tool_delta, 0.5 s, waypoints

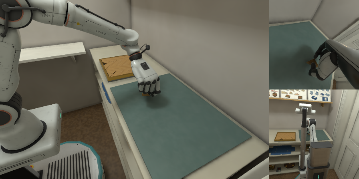R 72 434 530, 0 100 0, 60 0 -80, 11, tips 24 43 155, 25 88 157, 9 63 91, -15 60 81, -31 59 74. Base. Camera 1326, 0 61 79, 100 0 0

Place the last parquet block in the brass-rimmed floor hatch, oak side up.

R518453485500501487489t502512495i502488495m500501499r500501499l500500499 B500500500
